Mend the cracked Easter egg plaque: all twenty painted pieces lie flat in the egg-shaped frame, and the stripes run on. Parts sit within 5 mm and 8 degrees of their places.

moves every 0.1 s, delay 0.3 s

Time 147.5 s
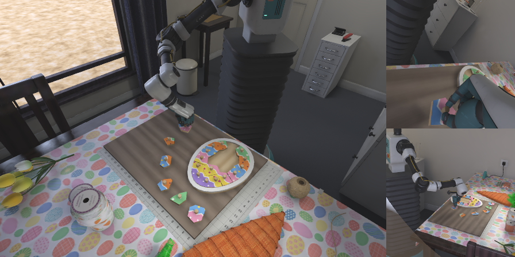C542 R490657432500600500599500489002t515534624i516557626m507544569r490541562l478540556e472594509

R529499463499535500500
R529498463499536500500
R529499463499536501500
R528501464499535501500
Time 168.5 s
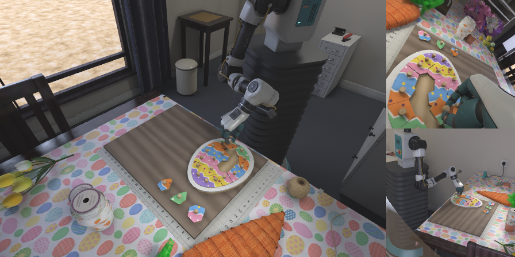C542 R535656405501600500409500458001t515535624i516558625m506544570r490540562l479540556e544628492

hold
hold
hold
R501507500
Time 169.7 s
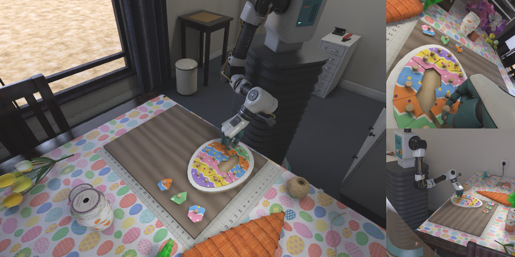C542 R536664404500600500409500458001t515535624i516558625m506544570r490540562l479540556e547628493

R503499503499502502500
hold
R502500501
R502502500
R501503500
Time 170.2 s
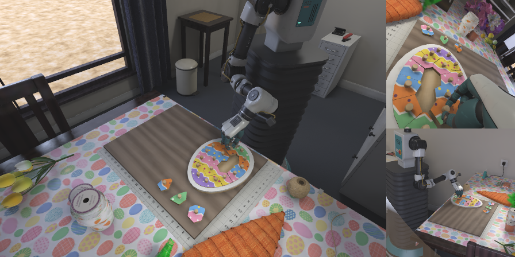C542 R536664405499600499409499459001t515535624i516558625m506544570r490540562l479540556e548629494

R501503500
R501504500t501503499i500497499r500501499
R501504500t500501500i500499500r500500499
R501503500t500499500i500501500r500499500
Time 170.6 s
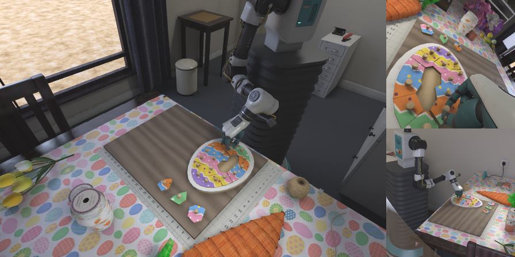C542 R537665405499600499409499460001t515535624i516558625m506544570r490540562l479540556e549629495

Rt500497500i500503500r500500501
Rt500495500i500505500
Rt500494500i499506500m500500502r500500502l500500501
Rt500496500r500500502l500499502
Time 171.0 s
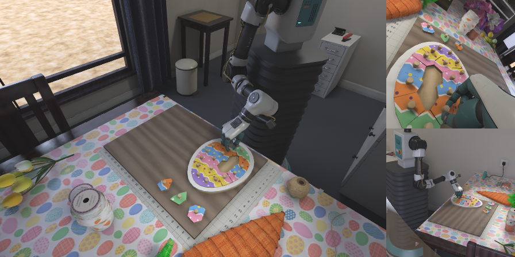C542 R537667405499600499409499460002t515534625i516559626m506544570r490540562l478540556e549629495

Ri499502500m500500502r500500502l500499503
R500493500m500500502r500500502
R500484499m500500502
R491477494500498500500
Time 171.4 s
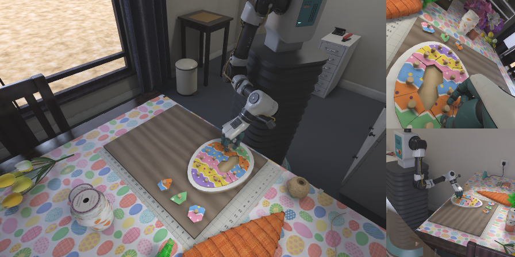C542 R537667405499600499409499460011t515529624i516565626m506544571r490540564l478540557e549629495

R476477485500496500500m500500501
R458482475501493500500m500500501
R447490468501492500500
R442495466500491500500
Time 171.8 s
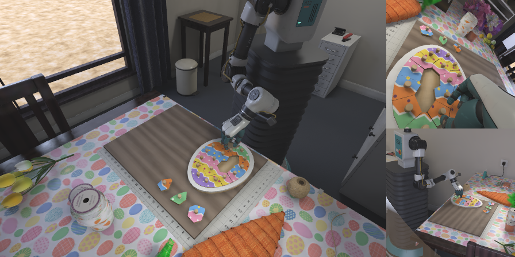C542 R536662404499600499409499459011t515528624i515565626m506544573r490540566l478539559e547628494

R443497466500491500500
R442497465500490500500
R443497465500490500500
R442498465499490500500
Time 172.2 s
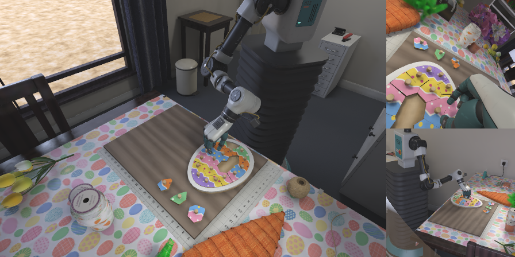C542 R516658393499600500414499450011t515528624i515565626m506544574r490540566l478539559e520617485

R443498466499491500500
R447502469499492500500
R456507473499493500500
R469513481500494501500
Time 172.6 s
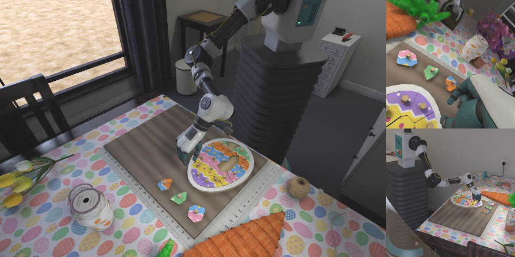C542 R492658379500600501421500438011t515528624i515565626m506544574r490540566l478539559e504602476

R483516489500496501500
R494514495
R500507499
R501501501
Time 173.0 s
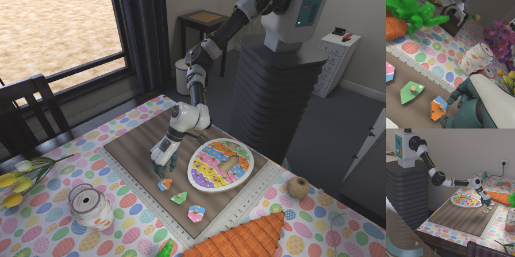C542 R473660369500600500428501431011t515528624i515565626m506544574r490540566l478539559e506600466

hold
hold
hold
hold
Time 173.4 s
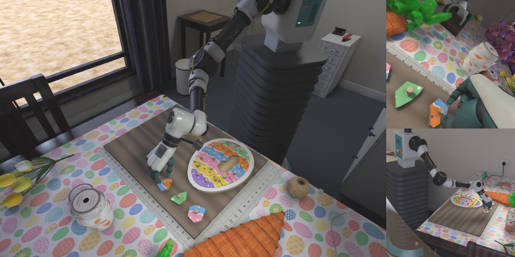C542 R471664367500600500429500430011t515528624i515565626m506544574r490540566l478539559e509602463

hold
R502497501
hold
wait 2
R500503500
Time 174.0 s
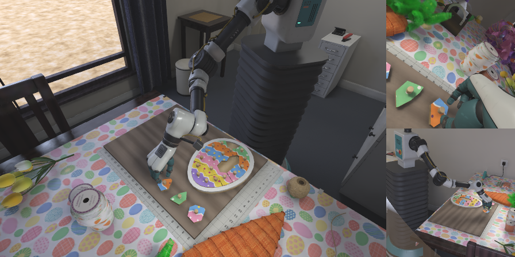C542 R471664368500600500429500430011t515528624i515565626m506544574r490540566l478539559e509602463

R500508499t500501500i500498500
R501510499t500504499i500495499m500500499r500500499l501500499
R502509500t499505500i500495500m499500500r500500501l501500500
R501506501t500504500i501495500
R501504501t500503500i501496500m500500501r500500501l500500501
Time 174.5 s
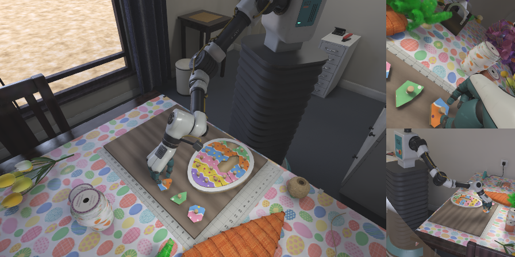C542 R471666367500600500429500430011t515528624i515565626m506544574r490540566l478539559e511603462

Rt500504500i501495500
Rt500504500i500495500
Rt500501500i500498499
Rt500502499i500496498m500500498r500500498l500500498
